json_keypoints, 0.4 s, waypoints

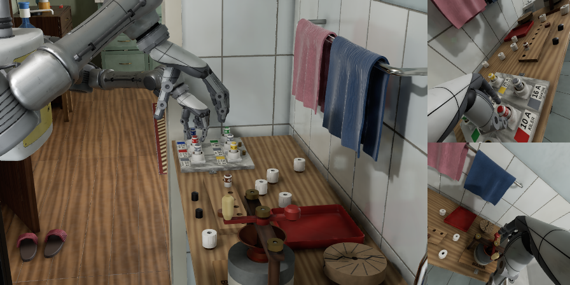R 536 -288 1168, 0 0 -100, 100 0 0, 104, tips 9 -10 133, 25 112 135, 7 113 135, -11 113 131. L 491 446 853, 0 0 -100, -93 38 0, 19, tips 14 -26 134, 16 -75 136, 7 -46 76, -11 -44 69. Base. Camera 625 -1321 1492, -4 94 -35, 100 4 0
{"right": {"points": [536.7, -288.4, 1288.4, 474.5, -288.5, 1168.6, 598.2, -288.4, 1168.3], "thumb": [8.8, -9.9, 133.1], "index": [24.9, 112.2, 134.9], "middle": [6.5, 112.7, 135.3], "ring": [-11.4, 113.1, 131.3]}, "left": {"points": [491.5, 445.9, 973.4, 473.6, 453.3, 853.4, 509.4, 438.8, 853.4], "thumb": [14.5, -25.8, 134.4], "index": [16.2, -75.0, 135.6], "middle": [7.0, -46.4, 76.3], "ring": [-10.6, -43.9, 69.3]}, "base": [0.0, 0.0, 0.000]}

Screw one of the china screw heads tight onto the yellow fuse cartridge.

{"right": {"points": [536.4, -288.5, 1288.5, 474.3, -288.5, 1168.7, 598.0, -288.4, 1168.4]}, "left": {"points": [511.7, 430.3, 1004.3, 487.9, 440.1, 884.3, 535.6, 420.8, 884.3], "thumb": [13.4, -17.5, 134.4], "index": [16.1, -83.8, 135.6], "middle": [7.0, -47.1, 79.5], "ring": [-10.7, -43.7, 70.6]}, "base": [0.0, -0.1, 0.000]}
